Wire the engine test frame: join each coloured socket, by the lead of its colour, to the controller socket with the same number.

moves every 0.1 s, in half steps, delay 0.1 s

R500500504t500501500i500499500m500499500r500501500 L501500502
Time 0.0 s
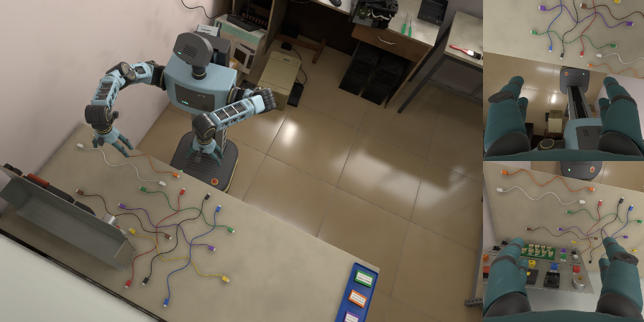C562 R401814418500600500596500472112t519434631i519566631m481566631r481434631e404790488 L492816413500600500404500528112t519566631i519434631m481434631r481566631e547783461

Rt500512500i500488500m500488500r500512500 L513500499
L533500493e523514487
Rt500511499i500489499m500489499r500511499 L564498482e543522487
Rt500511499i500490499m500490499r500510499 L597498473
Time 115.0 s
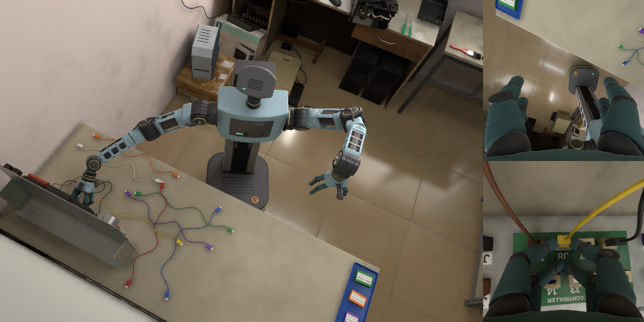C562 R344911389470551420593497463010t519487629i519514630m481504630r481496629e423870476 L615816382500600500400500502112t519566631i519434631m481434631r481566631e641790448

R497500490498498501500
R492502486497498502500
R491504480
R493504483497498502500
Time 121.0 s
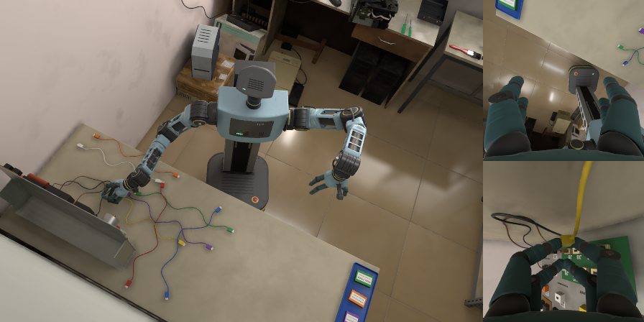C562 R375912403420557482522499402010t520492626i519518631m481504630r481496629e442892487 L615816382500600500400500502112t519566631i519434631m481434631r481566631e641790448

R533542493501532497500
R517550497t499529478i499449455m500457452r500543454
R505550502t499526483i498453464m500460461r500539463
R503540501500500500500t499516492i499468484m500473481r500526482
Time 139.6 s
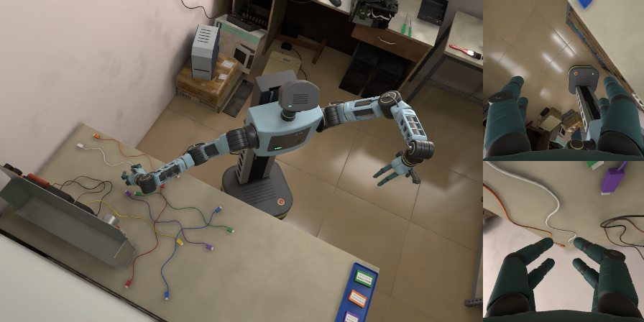C562 R399906433448566554428500431028t519478631i519522631m481522631r481478631e482890454 L684816399500600500405500467112t519566631i519434631m481434631r481566631e686790469

hold
R502498499
R501498481
R500498456
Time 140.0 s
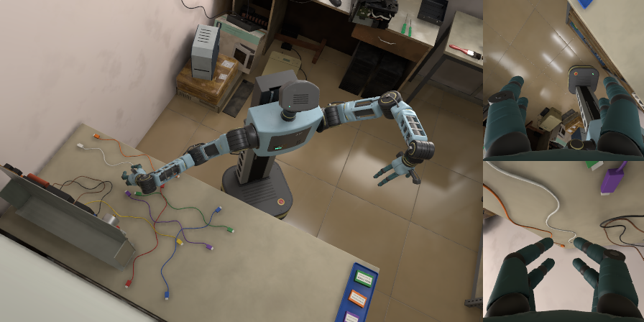C562 R400906433448566554428500431028t519478631i519522631m481522631r481478631e482890454 L684816399500600500405500467112t519566631i519434631m481434631r481566631e686790469

R496498424
R490498402
R485498405
R483498425
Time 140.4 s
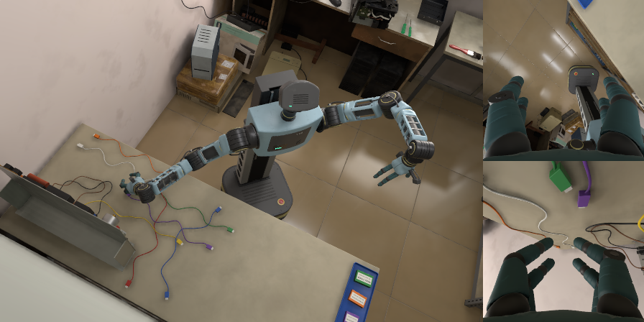C562 R399906420448565555427500431028t519478631i519522631m481522631r481478631e479887446 L684816399500600500405500467112t519566631i519434631m481434631r481566631e686790469

R487498457
hold
hold
hold
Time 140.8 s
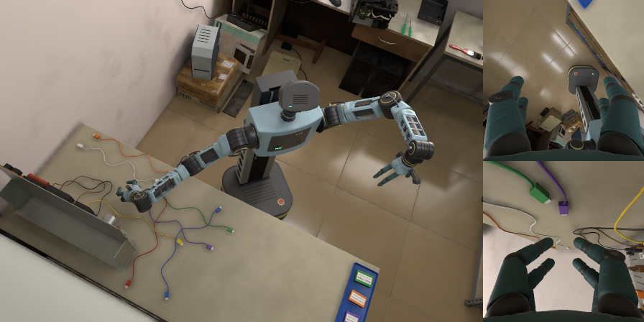C562 R397906412448565555427500431028t519478631i519522631m481522631r481478631e476884437 L684816399500600500405500467112t519566631i519434631m481434631r481566631e686790469

hold
hold
R498516505501498502500
R496532509505496504500
R493556511509494508500
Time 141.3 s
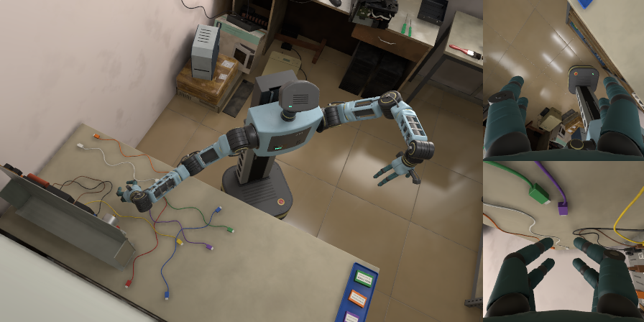C562 R397907412447565555428500431028t519478631i519522631m481522631r481478631e476884437 L684816399500600500405500467112t519566631i519434631m481434631r481566631e686790469

R492570514510492510500
R492572514509492508500
R492566514507494508500t500505500i500495500m500495500r500505500
R492552514
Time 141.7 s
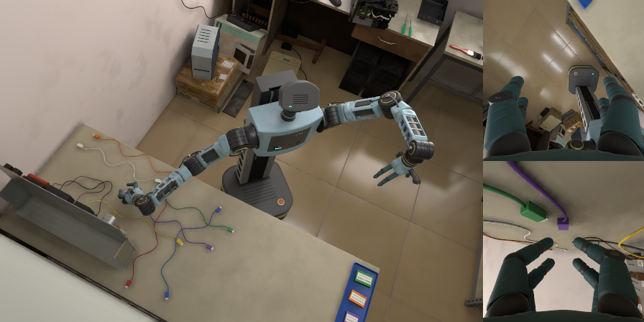C562 R395918414442559556431500428028t519478631i519522631m481522631r481478631e479886439 L684816399500600500405500467112t519566631i519434631m481434631r481566631e686790469

R494538510t500505500i500495500m500495500r500505500
R497522506t500505500i500495500m500495500r500505500
Rt500505500i500495500m500495500r500505500
R499502503t500503500i500498500m500495500r500505500
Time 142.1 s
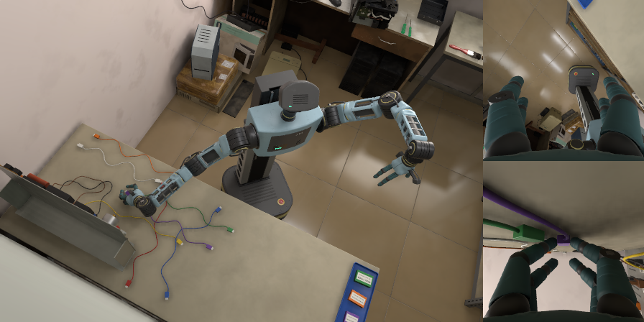C562 R394924415440557556431500427016t518484631i519517631m481516631r481484631e480887439 L684816399500600500405500467112t519566631i519434631m481434631r481566631e686790469

Rt500499500i500500499m500495500r500505500
R499500503m500495500r500505500
Rt500499500m500495500r500505500
Rm500495500r500505500
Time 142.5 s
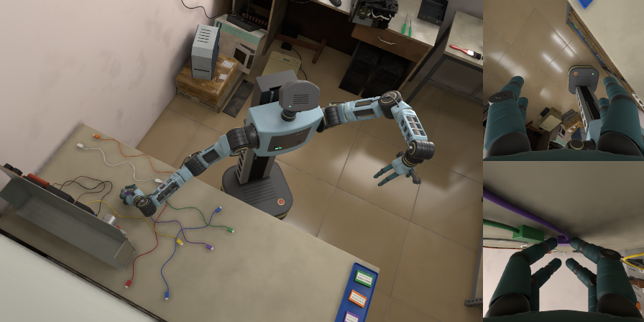C562 R394924415440557556431500427017t518484631i519517631m481510631r481490631e480887439 L684816399500600500405500467112t519566631i519434631m481434631r481566631e686790469

Ri500501500m500495500r500505500
R501498502t500508497i500489497m500489495r500511495
R501496502t500524488i500467482m500469478r500531478
R503488501t500534477i500454463m500457458r500543457
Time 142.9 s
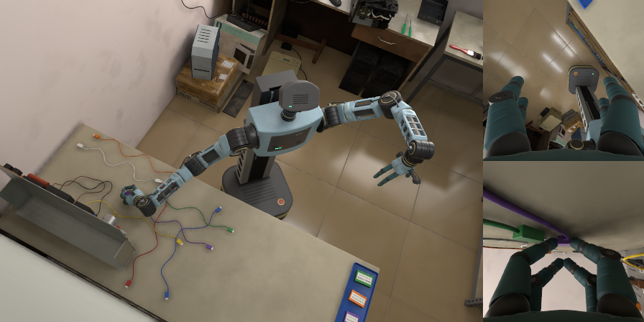C562 R394924415440558556431500427013t518486631i519516630m481506631r481494631e480887439 L684816399500600500405500467112t519566631i519434631m481434631r481566631e686790469

R503478498t500528483i500459471m500463468r500537467
R507462496t500521489i500466479m500469477r500531477
R510450494t500515493i500472485m500476484r500524484
R510448494
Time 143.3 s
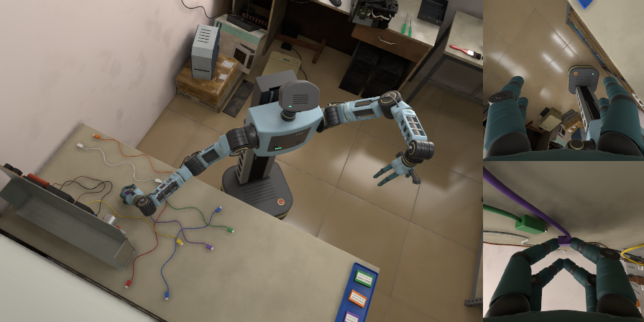C562 R394920414440558556432500427011t518488629i519515630m481505630r481495630e479887440 L684816399500600500405500467112t519566631i519434631m481434631r481566631e686790469

R509456495t500518491i500469482m500473480r500527480
R505472497t501522488i500464477m500468475r500532475
Rt501517492i500471484m500474482r500526482
Rt500516493i500472485m500476484r500525484
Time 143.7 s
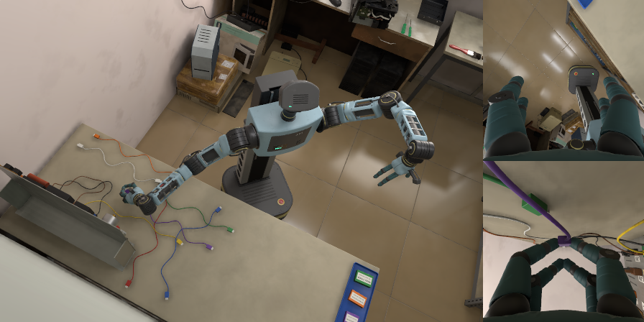C562 R396914413440558556432500427011t519488629i519515630m481505630r481495630e479887440 L684816399500600500405500467112t519566631i519434631m481434631r481566631e686790469

hold
hold
hold
Re516512484
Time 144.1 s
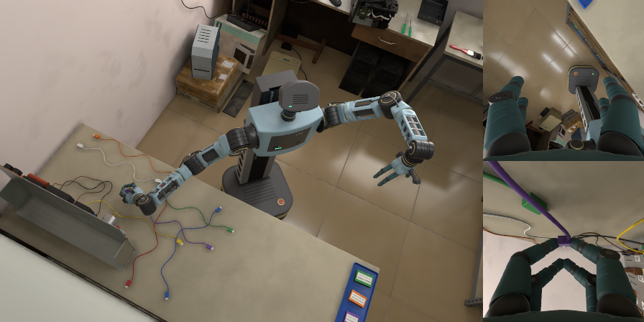C562 R396914413440557556431500427012t518487630i519515630m481505630r481495630e479887440 L684816399500600500405500467112t519566631i519434631m481434631r481566631e686790469

Re529522470
Re536526459
Rt500519490i500468480m500471479r500529479
Rt500524487i500462474m500466473r500534472
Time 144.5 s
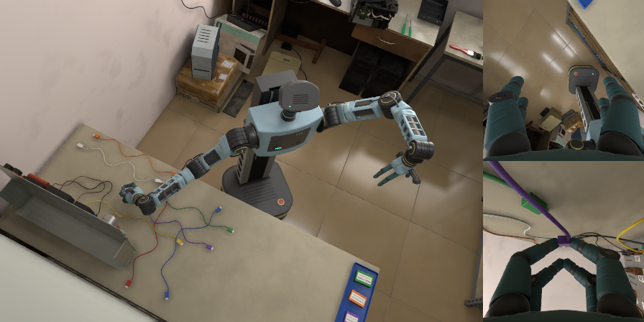C562 R396914413441558556431500427012t518487630i519515630m481505630r481495630e482889436 L684816399500600500405500467112t519566631i519434631m481434631r481566631e686790469

Rm500466472
Rt500519491i500469481m500472480r500528480
Rt500516493i500472485m500476484r500525484
hold
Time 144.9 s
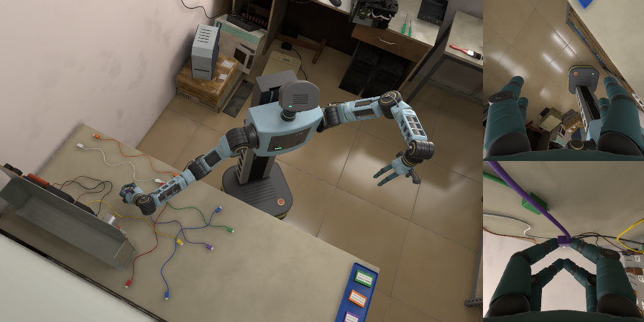C562 R396914413440558556431500427012t518488630i519515630m481505630r481495630e484890435 L684816399500600500405500467112t519566631i519434631m481434631r481566631e686790469

hold
R505492497500490500500
R509486492500478500500
R515476487501462502500
